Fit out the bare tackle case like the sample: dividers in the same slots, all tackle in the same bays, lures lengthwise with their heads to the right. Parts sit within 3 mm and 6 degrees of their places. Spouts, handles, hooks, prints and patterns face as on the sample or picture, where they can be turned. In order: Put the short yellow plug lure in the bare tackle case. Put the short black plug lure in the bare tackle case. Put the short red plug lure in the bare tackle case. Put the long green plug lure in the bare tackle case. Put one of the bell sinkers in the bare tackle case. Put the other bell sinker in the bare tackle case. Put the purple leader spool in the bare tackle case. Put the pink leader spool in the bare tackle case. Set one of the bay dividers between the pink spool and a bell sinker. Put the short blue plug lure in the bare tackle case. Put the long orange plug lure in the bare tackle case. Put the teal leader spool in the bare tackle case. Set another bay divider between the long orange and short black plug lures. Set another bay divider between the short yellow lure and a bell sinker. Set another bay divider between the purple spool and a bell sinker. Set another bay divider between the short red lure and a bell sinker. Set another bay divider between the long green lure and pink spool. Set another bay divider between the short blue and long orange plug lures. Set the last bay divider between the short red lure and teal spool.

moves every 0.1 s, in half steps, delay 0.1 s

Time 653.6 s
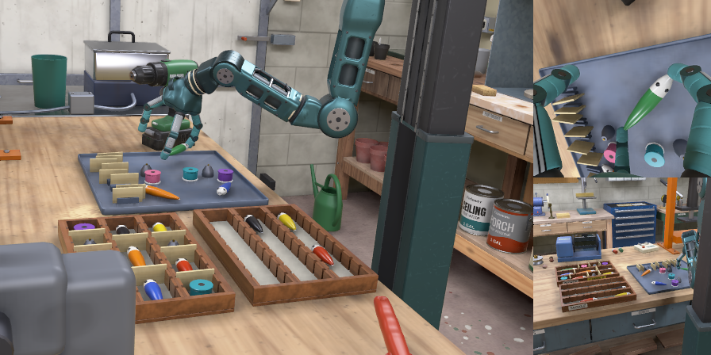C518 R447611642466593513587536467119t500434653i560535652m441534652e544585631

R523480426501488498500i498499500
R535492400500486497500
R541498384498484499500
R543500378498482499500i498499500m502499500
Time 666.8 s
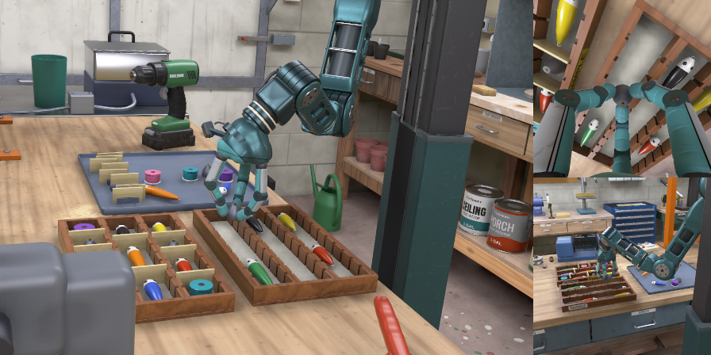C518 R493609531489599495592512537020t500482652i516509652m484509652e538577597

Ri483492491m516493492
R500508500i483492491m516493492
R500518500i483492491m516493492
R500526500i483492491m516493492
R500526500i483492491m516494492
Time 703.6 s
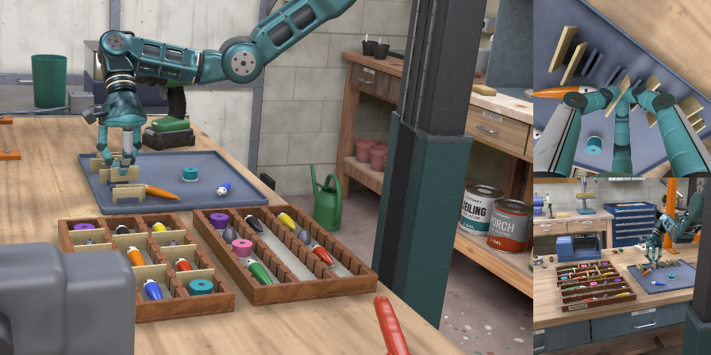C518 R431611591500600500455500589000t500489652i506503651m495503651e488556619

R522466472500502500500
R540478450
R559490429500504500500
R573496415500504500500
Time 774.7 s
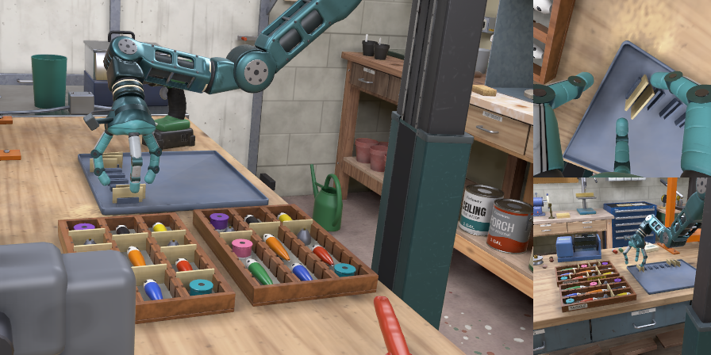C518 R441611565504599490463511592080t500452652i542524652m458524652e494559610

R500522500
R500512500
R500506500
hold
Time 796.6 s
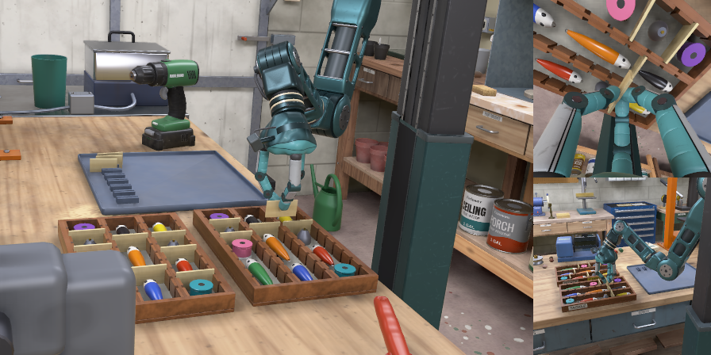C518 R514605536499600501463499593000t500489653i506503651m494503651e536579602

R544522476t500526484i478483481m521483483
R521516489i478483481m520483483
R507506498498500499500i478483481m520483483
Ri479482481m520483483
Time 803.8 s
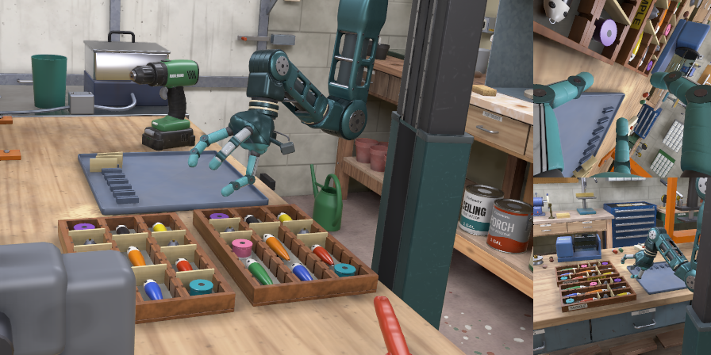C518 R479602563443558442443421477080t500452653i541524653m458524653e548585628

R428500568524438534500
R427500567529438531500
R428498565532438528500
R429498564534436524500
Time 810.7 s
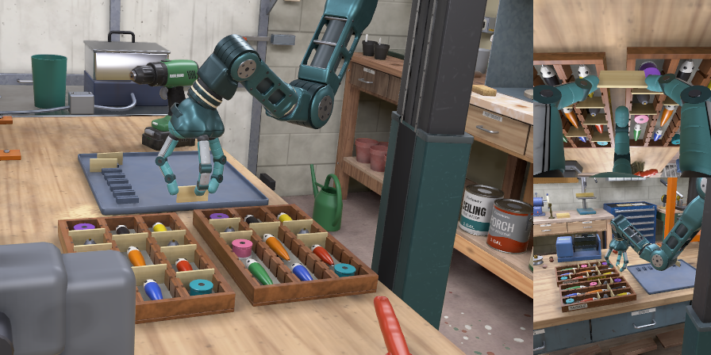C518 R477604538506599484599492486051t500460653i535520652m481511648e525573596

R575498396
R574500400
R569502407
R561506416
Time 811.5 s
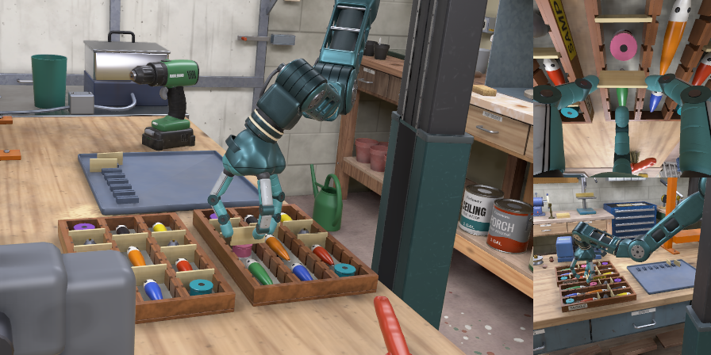C518 R502607504506599485599492486051t500460653i535520652m481511648e534560573

hold
hold
R501504506491500498500
R501508508487500497500
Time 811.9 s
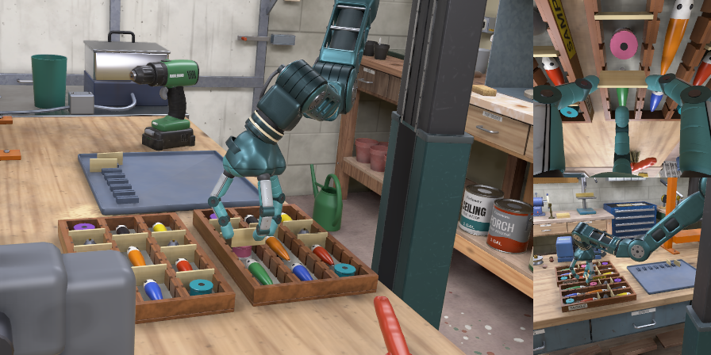C518 R502607504506598484599491487051t500460653i535520653m481511648e534560573

R499508507491498498500
R499506502
R500508500
R500508500
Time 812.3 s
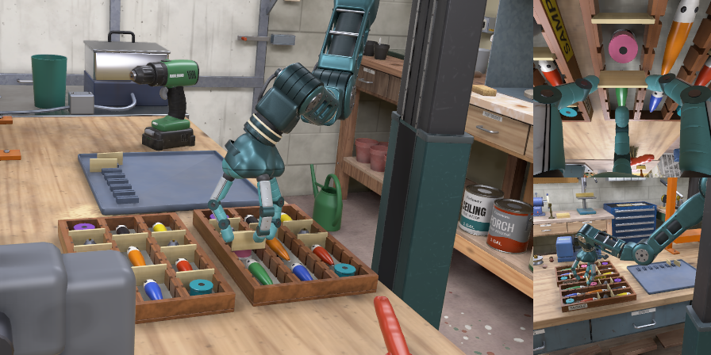C518 R502609505508597478599489488051t500460653i535520653m481511648e534563577

R500506500
hold
hold
R500504500
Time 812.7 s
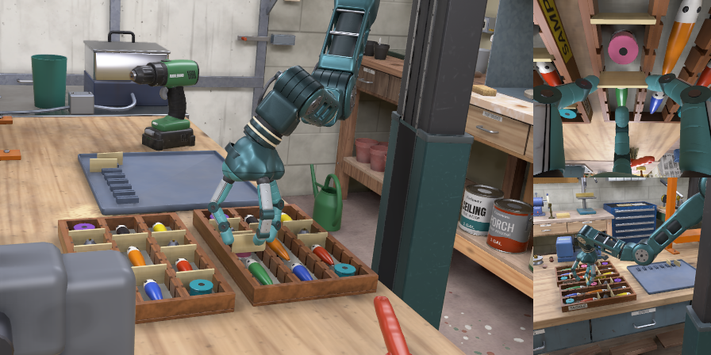C518 R502610504508597478599489488051t500460653i535520653m481511648e534564577

R500508500
R500510500
R500512500t500512497i486491496
Rt500504499i495497499
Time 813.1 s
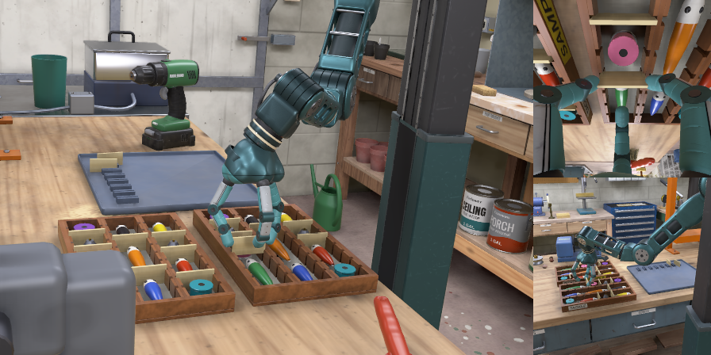C518 R502611504508597478599489488051t500460653i535520653m481511648e534564577

Rt500499500i501500500
Rt500499500m499501500
Rt500498500i501501500m498501500
Rt500498500i502501500m497502500
Rt500495500i505503500m492505502
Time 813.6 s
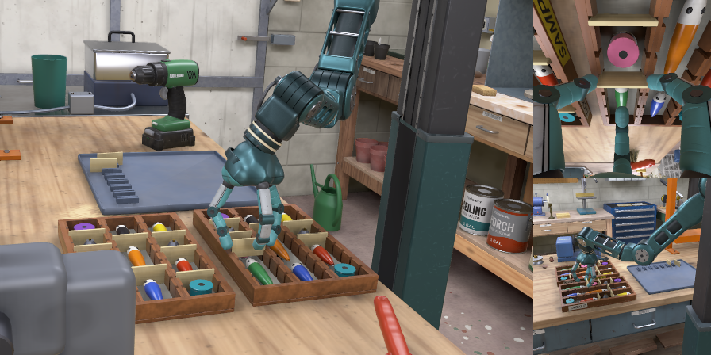C518 R502612504508597478599489488054t500458653i537521653m481511648e534564577

Rt500493500i506504500m484509504
Rt500496500i504502500m484509504
Rt500500499i500500499m488507502
Rt500502500i498499500m493504501
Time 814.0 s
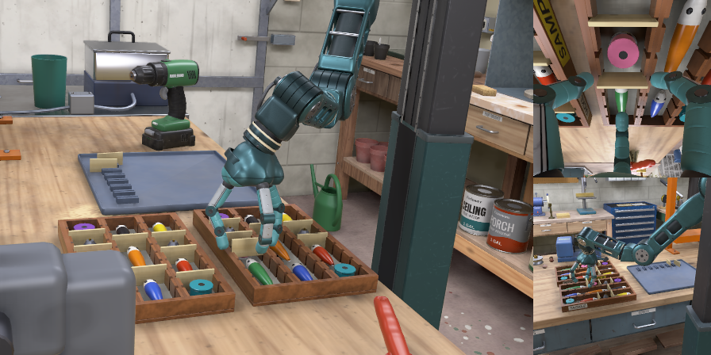C518 R502612504508597478599489488071t500452653i542524653m470517651e534564577

hold
hold
R500482500
R502468501
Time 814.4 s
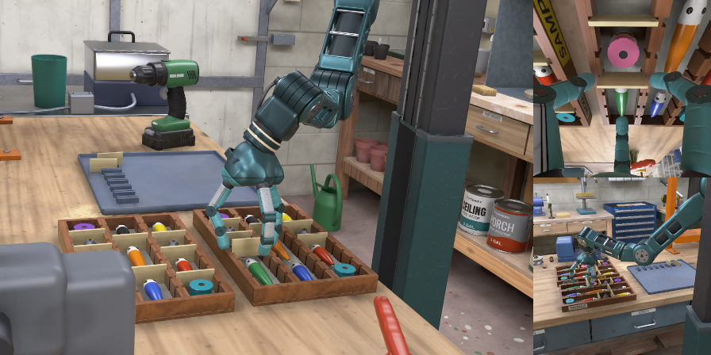C518 R502612504508597478599489488076t500453653i541523653m461523652e534564577

R515472507
R531484512
R543496516
R546506516
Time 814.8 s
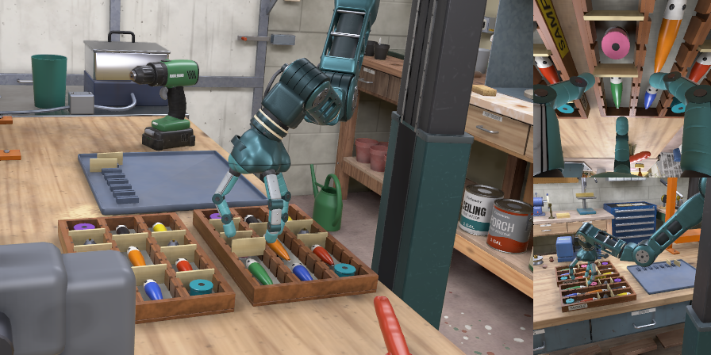C518 R506607506508597478599489488076t500453653i540523653m461523652e536565578

R530520511
R510528503
R500526500
R499520502
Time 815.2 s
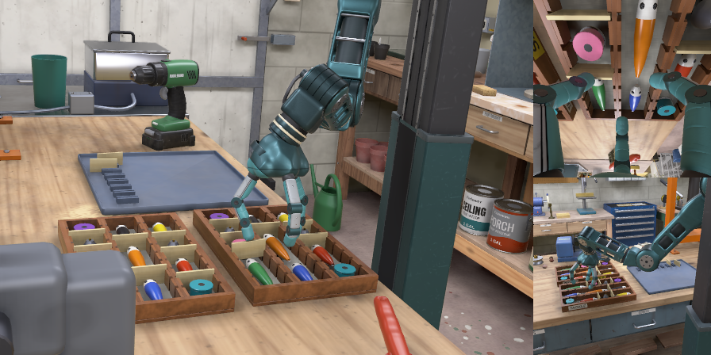C518 R512609508507597478599490488076t500453653i540523653m461523652e540568581

R500512500
R500506500t500499500
R500494500
R498482499
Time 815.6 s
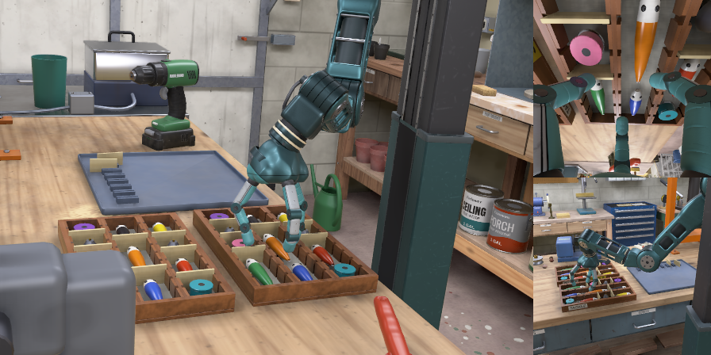C518 R512611508507597478599490488075t500454652i540523653m461523652e540568581

R498482499
hold
hold
hold
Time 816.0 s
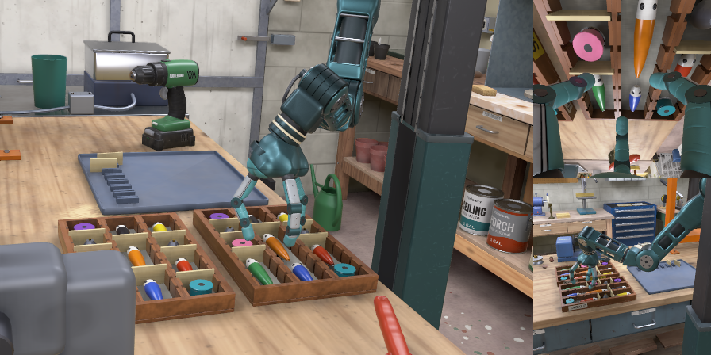C518 R512609508508597478599489488076t500454652i540523653m461523652e539568581

R485492516501504498500
R470486535501508498500
R452490561504514498500
R435498582507518498500t500503500i498499500m502499500
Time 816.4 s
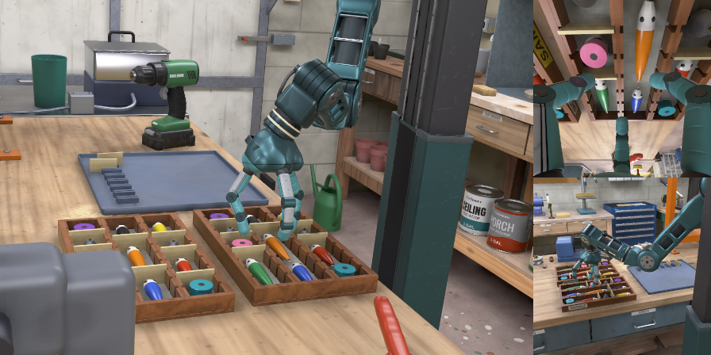C518 R509607511508597478598489485076t500454652i540523653m461523652e538569583

R424500596507520498500t500508500i493496500m507496500
R419500602507522498500t500512500i490494500m510494500
R419500602507522498500t500512500i489494500m510494500
R419500602508522499500t500512500i489494500m511494500
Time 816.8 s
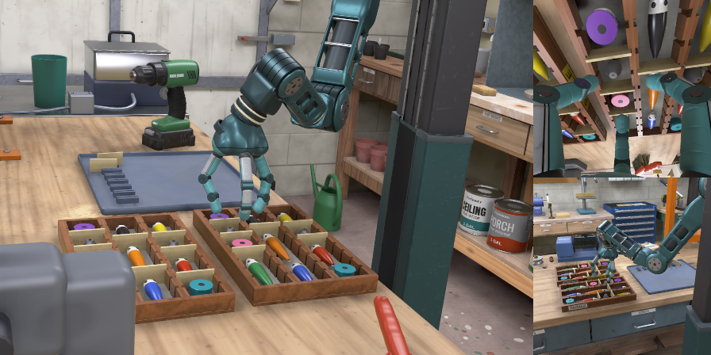C518 R493607532507598481595488470063t500461652i535520653m466520653e532573592

R418500601508522499500t500512500i489494500m511494500
R419500602508524499500t500512500i489494500m511494500
R419500602508524499500t500503499i497498499m502499499
R419502602508522499500t500508497i489494495m511494495
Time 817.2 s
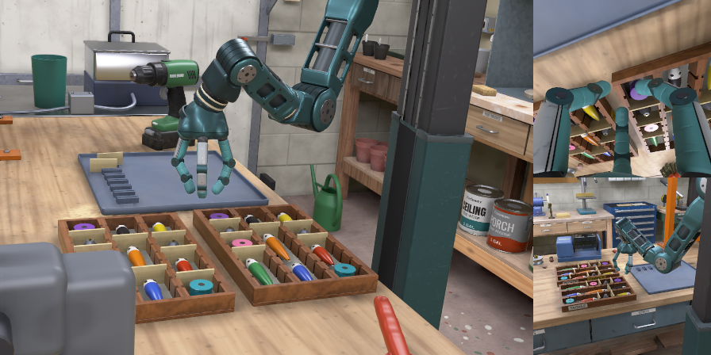C518 R475607554505599486588488453033t500476653i522513653m478512653e526575601

R418500601507522501500t500502500i498499500m502499500
R419500599507522501500t500502501i498499501m502499501
R418500601509522502500t500500501i500500502m500500502
R418500601509522502500t500509496i488493494m512493494
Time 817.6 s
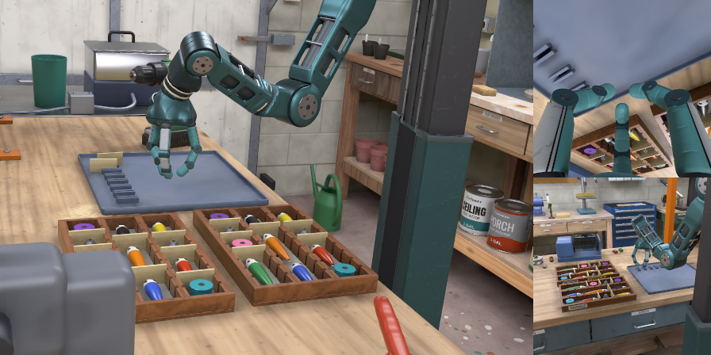C518 R457607577504599490578490438023t500481652i517510652m483510652e518574607

R421500600506524502500t500501500i499499500m501499500
R419500602506524502500t500505498i493496497m506496497
R419500602506522502500t500509496i488493494m512493494
R421498600508522503500t500497502i504502502m496502502
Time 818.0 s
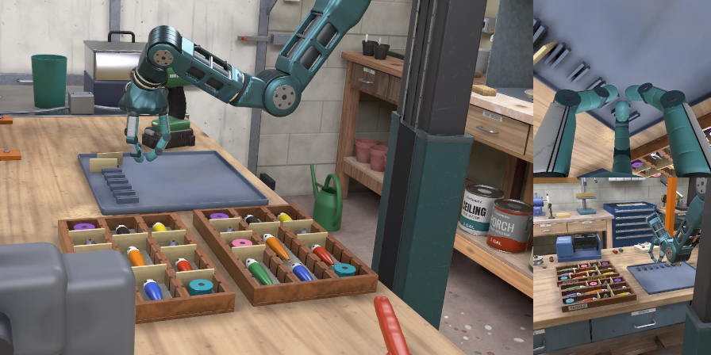C518 R441607597502600494568494427012t500485651i512507650m488507650e507571613

R424498593508522503500
R431500583506520502500
R449502564504514501500
R465504544503510502500
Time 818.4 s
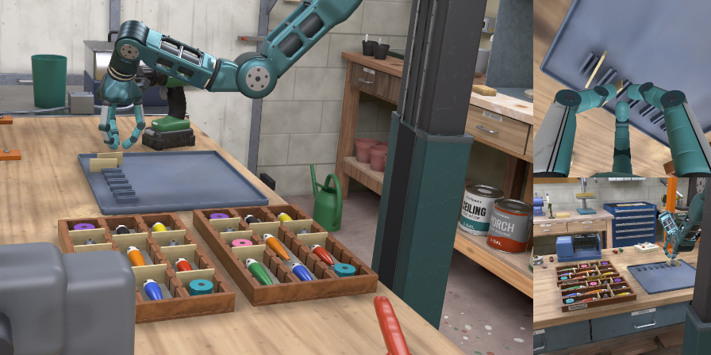C518 R422607620501600498553498415017t500482652i514508652m486508652e495563620

R483502522
R495500506
hold
hold
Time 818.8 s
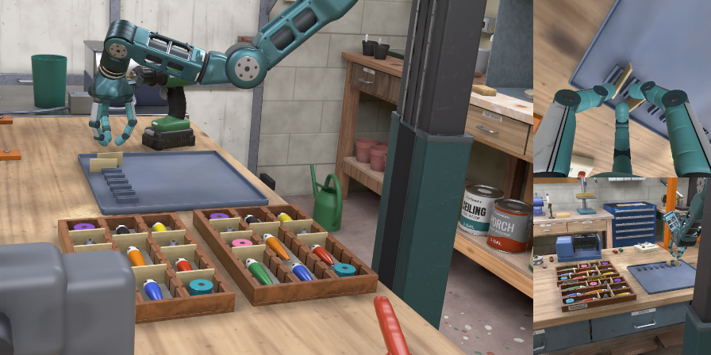C518 R418608627500600499549499413020t500482653i516509652m485509652e491560622

hold
R501514498
R502528497503500500500
R502532497
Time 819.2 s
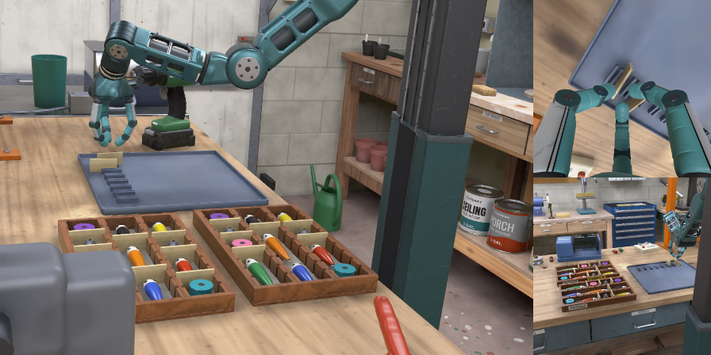C518 R418609626500600500549500413020t500482653i516509652m485509652e491560622

R500528497t500503500i498499501m502499501
R500522500t500506500i496498501m503498501
R500514500i496497500m504498500
R500508500t500506500i494497500m505497500
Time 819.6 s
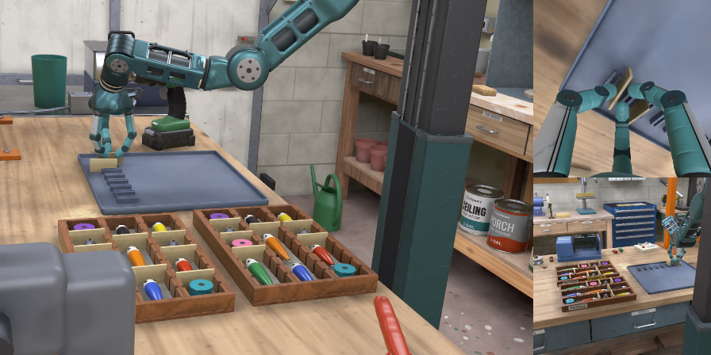C518 R418615626500600501550501413016t500484653i515508653m486508653e492560621

R500504500t500506500i494497500m505497500
Rt500501500i495497500m505497500
Ri499500499m506497499
Rt500503498i497499498
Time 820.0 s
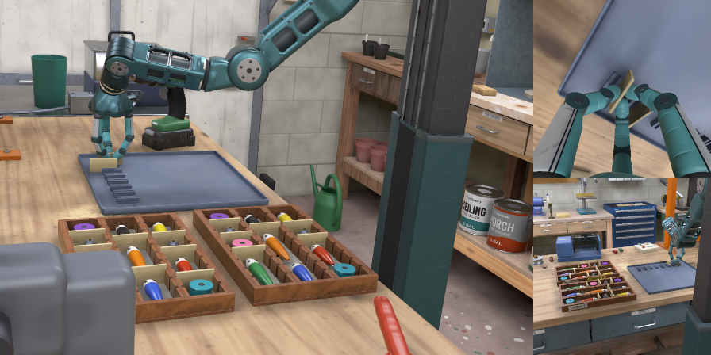C518 R418616626500600501550501413007t500488654i510506654m490506654e492560621

Rt500513494i487492492m511493493
Rt500522488i477486484m520488484
Rt500527484i472483478m527484477
Rt500527483i474484479m525485479
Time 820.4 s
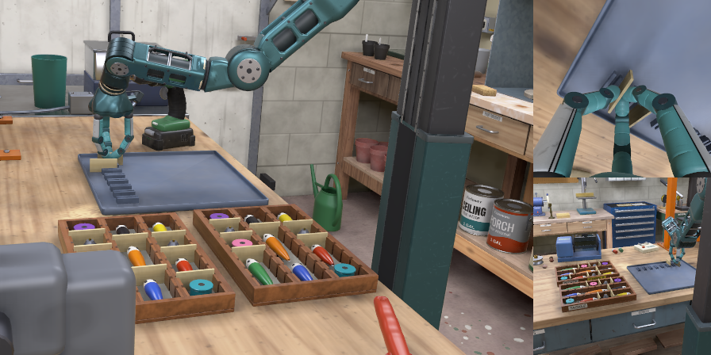C518 R418616626500600501550501413001t500489653i506504652m494504652e492560621

Rt500526484i473485478m526485478
hold
R500498500
R500482500
R500464500
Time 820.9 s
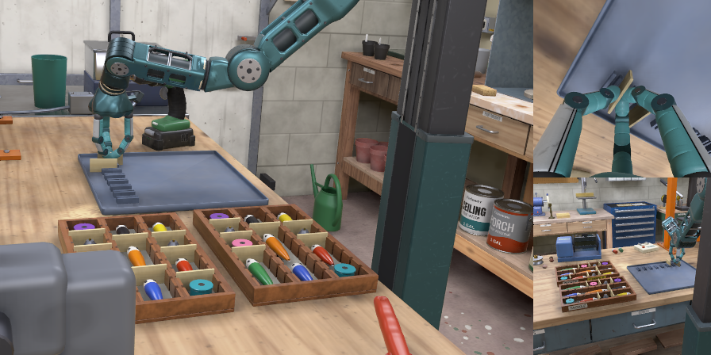C518 R418616626500600501550501413000t500489653i506503651m494503651e492560621

R501456496496502502500
R505456491495506503500
R513468474485518509500
R520480452475530516500
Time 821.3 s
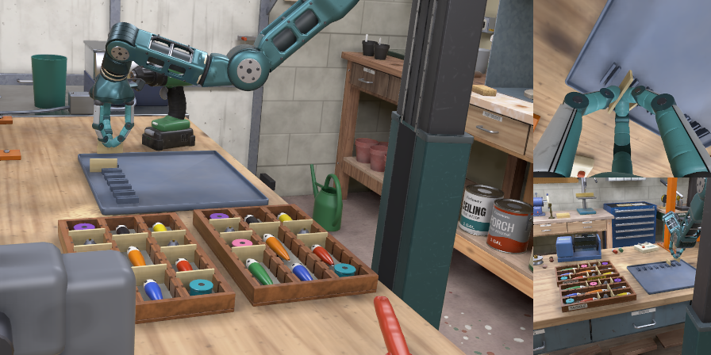C518 R418608625498600499548500412000t500489653i506503651m494503651e492561621

R531492432464540517500
R536498419455548518500
R541500415451552517500
R545502414449552513500
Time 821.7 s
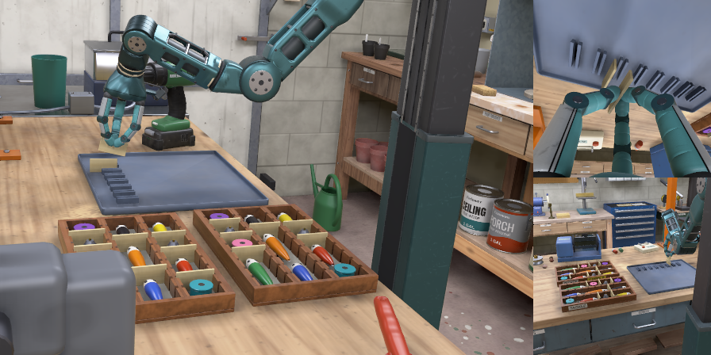C518 R423605613484597479526484405000t500489653i506503651m494503651e500567621

R551502410449554510500
R553502407450556509500
R560502405451556504500
R567502403453558501500
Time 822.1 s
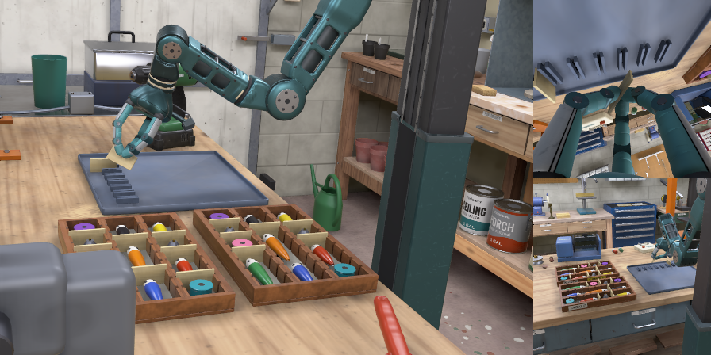C518 R434605590458579455487446417000t500489653i506503651m494503651e514576620

R571502403454560497500
R576502404458562492500
R576502404461562485500
R577502403463562479500
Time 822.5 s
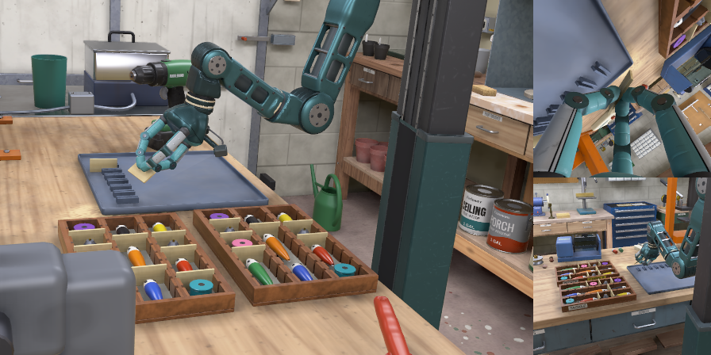C518 R449604569438564455456424452000t500489653i506503651m494503651e529581618

R576500404467564474500
R573498407474564469500
R572498412477562464500
R573498415479562463500
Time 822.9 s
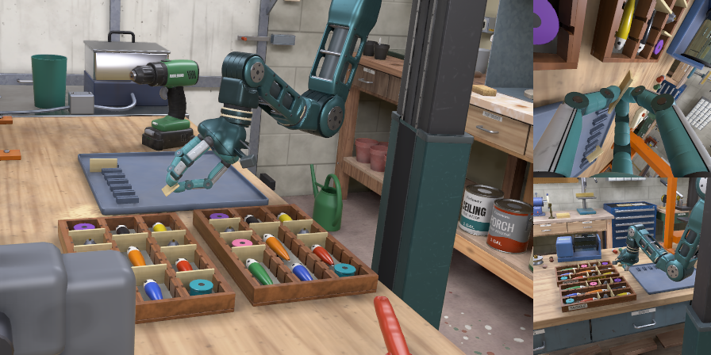C518 R466605548432568472430429499000t500489653i506503651m494503651e533580610

R575498419480562461500
R576496423484562459500
R580496425485560458500
R583498431484560456500
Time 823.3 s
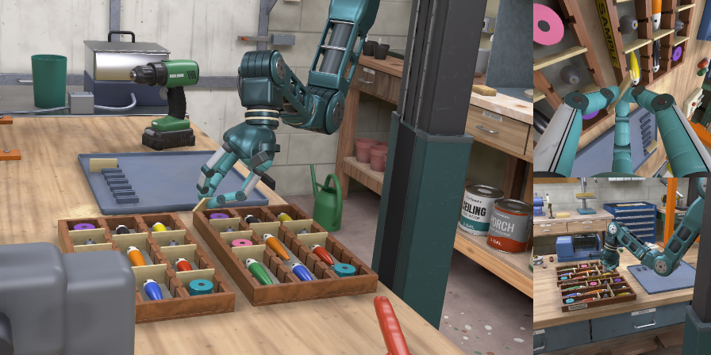C518 R483605531445583491423453543000t500489653i506503651m494503651e531575596

R586498436483558454500
R588498440484556452500
R585502447489552456500
R576506456492548458500
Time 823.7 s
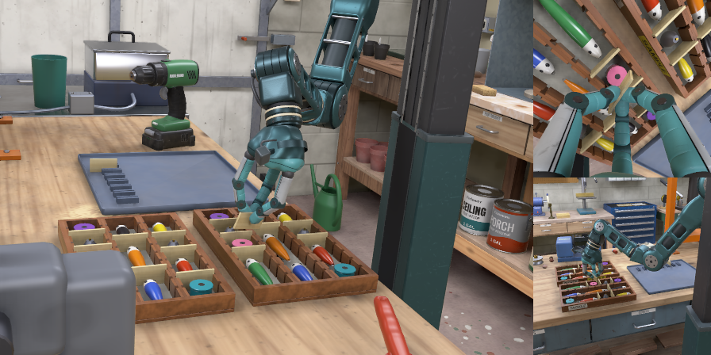C518 R503605516474597500439484578000t500489653i506503651m494503651e532570587

R557514466495536468500
R537520479496522479500
R519516489499510489500
hold
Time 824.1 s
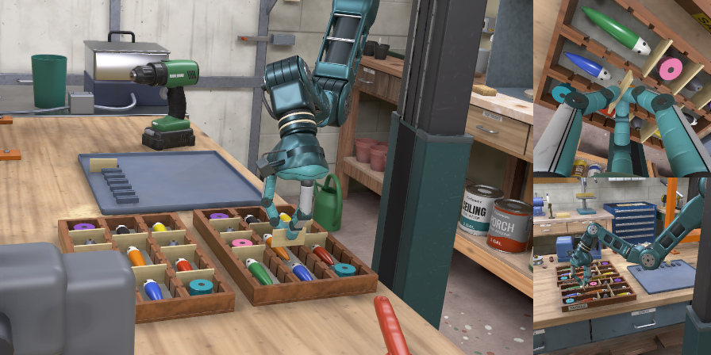C518 R517608508498600500461500592000t500489653i506503651m494503651e533569584

R499500502
hold
hold
hold
